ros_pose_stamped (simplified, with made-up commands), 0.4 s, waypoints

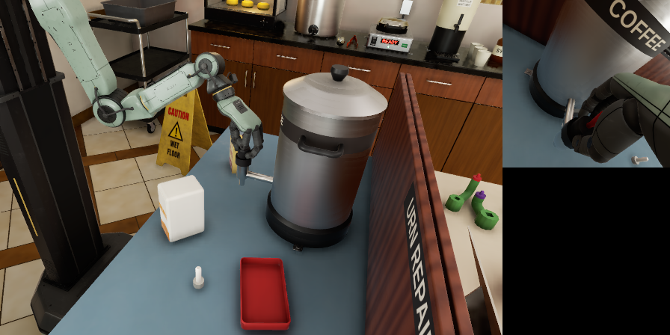R 623 90 195, -1 0 -100, 97 -26 -1, 28, tips 20 32 148, 31 80 150, 8 80 149, -13 48 74. Camera 902 -739 726, -24 79 -56, 94 34 7
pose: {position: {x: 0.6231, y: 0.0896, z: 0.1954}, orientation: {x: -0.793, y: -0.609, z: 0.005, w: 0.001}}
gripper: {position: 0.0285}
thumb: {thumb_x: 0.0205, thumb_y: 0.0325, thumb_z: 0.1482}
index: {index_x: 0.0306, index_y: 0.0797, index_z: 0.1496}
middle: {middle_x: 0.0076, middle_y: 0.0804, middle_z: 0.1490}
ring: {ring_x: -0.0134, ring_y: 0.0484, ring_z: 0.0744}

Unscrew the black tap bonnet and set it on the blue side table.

pose: {position: {x: 0.6241, y: 0.0890, z: 0.1968}, orientation: {x: -0.572, y: -0.820, z: 0.000, w: 0.003}}
gripper: {position: 0.0144}
thumb: {thumb_x: 0.0193, thumb_y: 0.0437, thumb_z: 0.1454}
index: {index_x: 0.0298, index_y: 0.0737, index_z: 0.1484}
middle: {middle_x: 0.0077, middle_y: 0.0761, middle_z: 0.1478}
ring: {ring_x: -0.0134, ring_y: 0.0494, ring_z: 0.0694}
